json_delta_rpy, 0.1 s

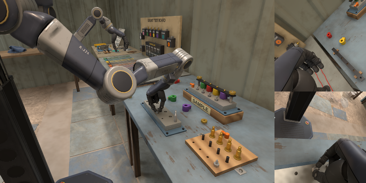R 475 -113 52, 9 -7 -99, -79 60 -12, 0, tips 16 35 124, 16 56 126, 7 45 63, -10 43 56, -22 42 51. L 439 347 250, 0 0 -100, -98 18 0, 39, tips 15 -20 124, 21 -75 125, 4 -74 125, -12 -75 122, -27 -77 109. Base. Camera 204 -688 425, 28 87 -41, 94 -33 -5

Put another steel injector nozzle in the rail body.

{"right": {"position": {"x": 0.6, "y": 0.1, "z": 0.3}, "rotation": {"roll": 1.5, "pitch": 1.4, "yaw": -6.4}}}
